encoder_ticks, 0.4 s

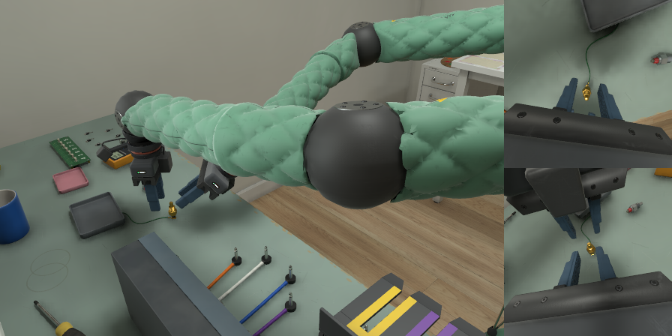R joints 81 18 -95 87 -149 60 -104, 961 109 61, 77 16 -62, 20 -98 0, 28. L joints 91 19 -103 57 -83 79 49, 1020 122 57, 0 0 -100, 21 -98 0, 36. Torso joints 614. Camera 618 794 582, 22 -83 -52, -97 -23 -5
2966,2255,969,3043,349,2734,867,28,3081,2269,875,2698,1108,2949,2605,36,614

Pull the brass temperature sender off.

2951,2245,964,3015,328,2723,879,28,3065,2268,871,2706,1098,2929,2601,13,614
